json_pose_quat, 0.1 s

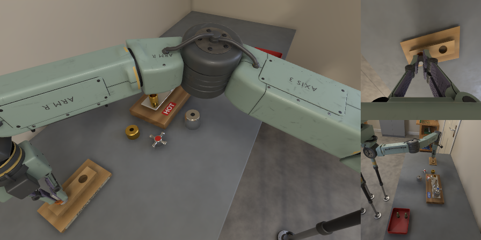R 768 350 825, 0 0 -100, -15 -99 0, 9. Base. Camera 445 286 1243, 40 -50 -77, -80 -60 -3
{"arm": {"position": [0.768, 0.350, 0.825], "rotation": [0.002, -0.997, 0.076, 0.000], "gripper": 0.009}, "base": [0.000, 0.000, 0.000]}

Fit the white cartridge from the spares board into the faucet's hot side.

{"arm": {"position": [0.768, 0.350, 0.829], "gripper": 0.000}}
